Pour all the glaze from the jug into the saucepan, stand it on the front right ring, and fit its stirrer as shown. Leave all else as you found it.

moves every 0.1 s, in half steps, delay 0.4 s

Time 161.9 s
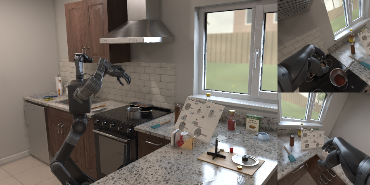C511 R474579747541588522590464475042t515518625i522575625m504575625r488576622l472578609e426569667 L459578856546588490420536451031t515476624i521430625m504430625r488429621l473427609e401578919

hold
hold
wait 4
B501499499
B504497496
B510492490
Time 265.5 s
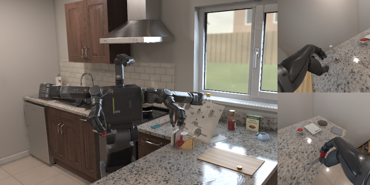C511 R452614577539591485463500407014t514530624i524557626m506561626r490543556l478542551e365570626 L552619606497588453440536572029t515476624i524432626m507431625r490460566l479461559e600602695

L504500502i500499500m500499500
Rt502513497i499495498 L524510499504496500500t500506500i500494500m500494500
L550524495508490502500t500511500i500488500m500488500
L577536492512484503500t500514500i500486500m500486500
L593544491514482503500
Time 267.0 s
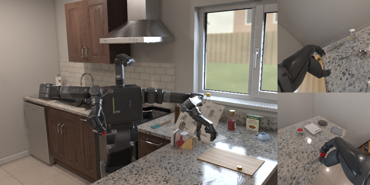C511 R452614577539591485463500407014t515530625i524557626m506560626r490543556l478542551e365570626 L596641602501597476420516558060t515490624i524416626m507416625r490460566l479461559e601604704

L603550489514480503500
L599548487514480503500
L591554489514482501500e473512434
L577560490512486501500e470512430
L546558494506492500500
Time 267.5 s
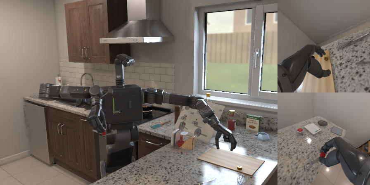C511 R452614577539591485463500407014t515530625i524557626m506560626r490543556l478542551e365570626 L623654599501600490411505545060t515490624i524416626m507416625r490460566l479461559e600608696

L514550497502496498500
L498530500
L496510502
hold
hold
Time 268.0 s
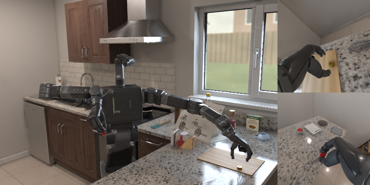C511 R452614577539591485463500407014t515530625i524557626m506560626r490543556l478542551e365570626 L642669597499600500406499534060t515490624i524416626m507416625r490460566l479461559e593611681

hold
hold
hold
L498496500
hold
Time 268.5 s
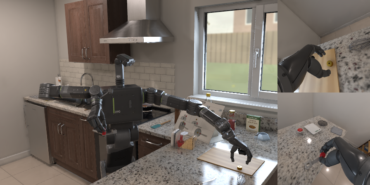C511 R452614577539591485463500407014t515530625i524557626m506560626r490543556l478542551e365570626 L642672597500600500406500534060t515490624i524416626m507416625r490460566l479461559e593613680

hold
hold
hold
hold
hold
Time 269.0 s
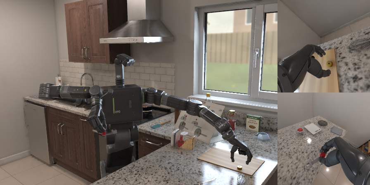C511 R452614577539591485463500407014t515530625i524557626m506560626r490543556l478542551e365570626 L642672597500600500406500534060t515490624i524416626m507416625r490460566l479461559e592613680

hold
hold
hold
hold
hold
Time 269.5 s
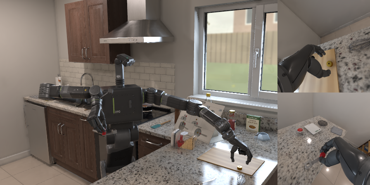C511 R452614577539591485463500407014t515530625i524557626m506560626r490543556l478542551e365570626 L642672597500600500406500534060t515490624i524416626m507416625r490460566l479461559e592613680

hold
hold
hold
hold
hold
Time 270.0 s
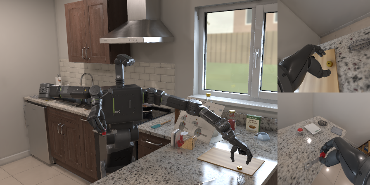C511 R452614577539591485463500407014t515530625i524557626m506560626r490543556l478542551e365570626 L642672597500600500406500534060t515490624i524416626m507416625r490460566l479461559e592613680

hold
hold
hold
hold
hold
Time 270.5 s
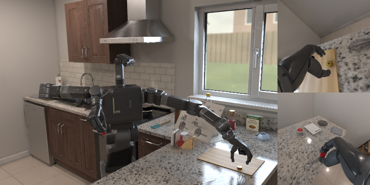C511 R452614577539591485463500407014t515530625i524557626m506560626r490543556l478542551e365570626 L642672597500600500406500534060t515490624i524416626m507416625r490460566l479461559e592613680

hold
hold
hold
hold
hold
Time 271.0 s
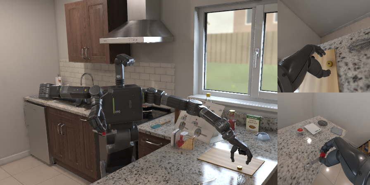C511 R452614577539591485463500407014t515530625i524557626m506560626r490543556l478542551e365570626 L642672597500600500406500534060t515490624i524416626m507416625r490460566l479461559e592613680

hold
hold
hold
hold
hold
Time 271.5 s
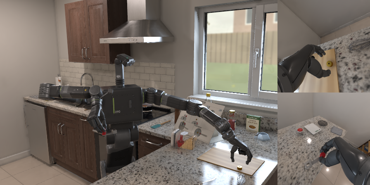C511 R452614577539591485463500407014t515530625i524557626m506560626r490543556l478542551e365570626 L642672597500600500406500534060t515490624i524416626m507416625r490460566l479461559e592613680

hold
hold
hold
hold
hold
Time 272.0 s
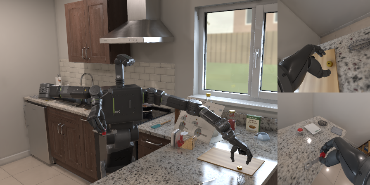C511 R452614577539591485463500407014t515530625i524557626m506560626r490543556l478542551e365570626 L642672597500600500406500534060t515490624i524416626m507416625r490460566l479461559e592613680

hold
hold
hold
hold
hold
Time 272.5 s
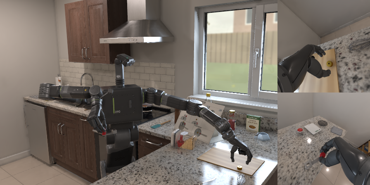C511 R452614577539591485463500407014t515530625i524557626m506560626r490543556l478542551e365570626 L642672597500600500406500534060t515490624i524416626m507416625r490460566l479461559e592613680

hold
hold
hold
hold
hold
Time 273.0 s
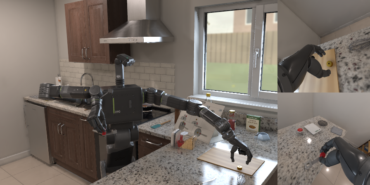C511 R452614577539591485463500407014t515530625i524557626m506560626r490543556l478542551e365570626 L642672597500600500406500534060t515490624i524416626m507416625r490460566l479461559e592613680

hold
hold
hold
hold
hold
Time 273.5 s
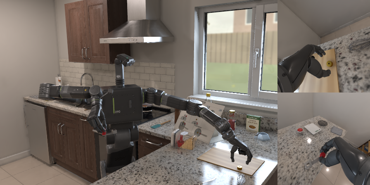C511 R452614577539591485463500407014t515530625i524557626m506560626r490543556l478542551e365570626 L642672597500600500406500534060t515490624i524416626m507416625r490460566l479461559e592613680

hold
hold
hold
hold
hold
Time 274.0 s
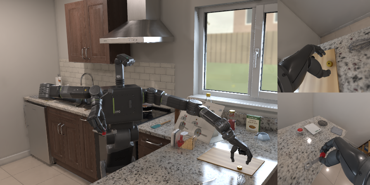C511 R452614577539591485463500407014t515530625i524557626m506560626r490543556l478542551e365570626 L642672597500600500406500534060t515490624i524416626m507416625r490460566l479461559e592613680

hold
hold
hold
hold
hold
